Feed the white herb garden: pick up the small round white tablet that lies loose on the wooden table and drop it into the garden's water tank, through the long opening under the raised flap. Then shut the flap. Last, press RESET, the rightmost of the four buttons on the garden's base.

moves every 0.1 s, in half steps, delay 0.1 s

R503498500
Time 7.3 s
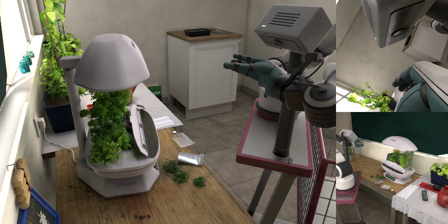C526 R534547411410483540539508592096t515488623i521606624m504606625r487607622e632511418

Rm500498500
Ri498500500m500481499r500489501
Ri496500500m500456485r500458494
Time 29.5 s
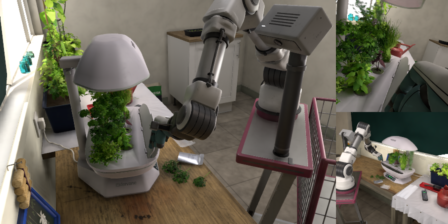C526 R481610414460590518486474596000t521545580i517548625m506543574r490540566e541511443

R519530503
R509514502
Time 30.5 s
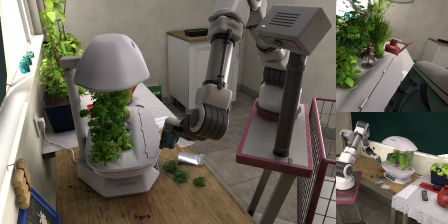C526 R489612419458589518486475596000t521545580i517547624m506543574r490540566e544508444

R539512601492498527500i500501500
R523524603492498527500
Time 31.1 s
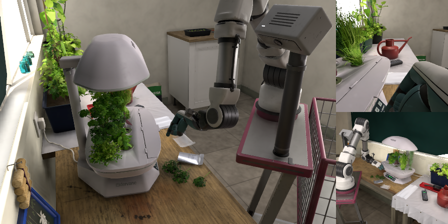C526 R492621450437577509489479597000t521545580i517548624m506543574r490540566e547501451

R464556589497498513500
R467552583496500510500
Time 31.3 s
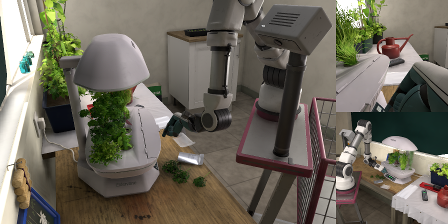C526 R488627460433574508489480597000t521545580i517548624m506543574r490540566e542504452

R472542568498500509500
R479530551498500509500
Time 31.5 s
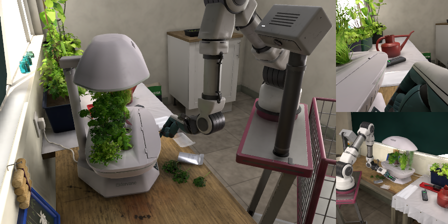C526 R484632469431572507490481598000t521545580i517548624m506543574r490540566e536509453

R490514526
hold
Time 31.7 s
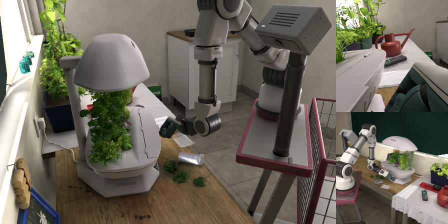C526 R482635473428570506491482598000t521545580i517548624m506543574r490540566e532513454

hold
hold
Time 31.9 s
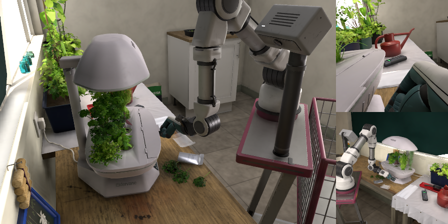C526 R482636474428569506491481598000t521545580i517548624m506543574r490540566e531513454

hold
hold
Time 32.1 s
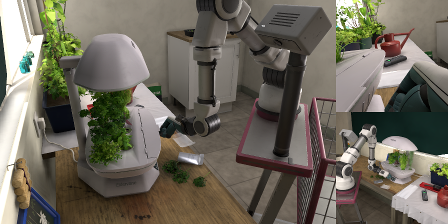C526 R482635474428569506491481598000t521545580i517548624m506543574r490540566e531513454

R500496497
hold
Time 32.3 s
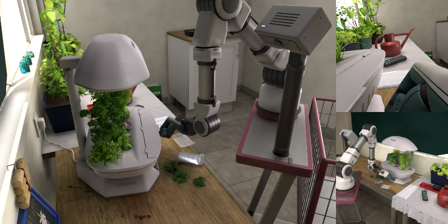C526 R482635474428569506491481598000t521545580i517548624m506543574r490540566e531513454

R501498499
hold
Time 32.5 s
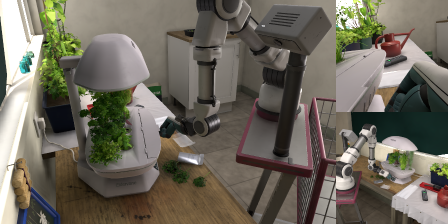C526 R481635473428569506491481598000t521545580i517548624m506543574r490540566e531513454

hold
R487510497
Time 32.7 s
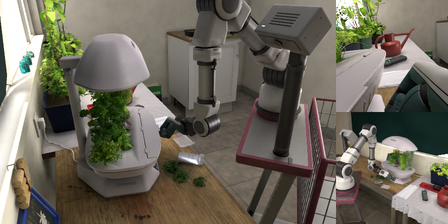C526 R481635473428569506491481598000t521545580i517548624m506543574r490540566e531513454

R473524495500498500500
R471526496
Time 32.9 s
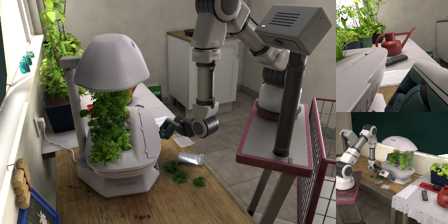C526 R479637473428569506491481598000t521545580i517548624m506543574r490540566e530514454

R480518498
R486512498
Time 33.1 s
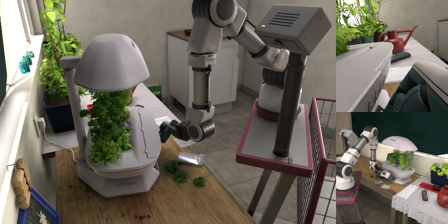C526 R476640472428570506490481598000t521545580i517548624m506543574r490540566e528518453

R489510498
R494504498i499503501
